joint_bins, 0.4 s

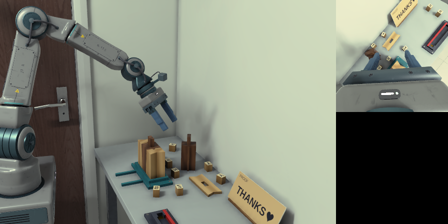R joints -65 19 -65 115 -12 27 -127, 575 -2 231, 50 -33 -80, -60 -80 -5, 73. Torso joints 458. Camera 257 -1215 703, 24 91 -33, 97 -25 1

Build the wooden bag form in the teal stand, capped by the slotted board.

197 171 173 74 179 168 127 168 128
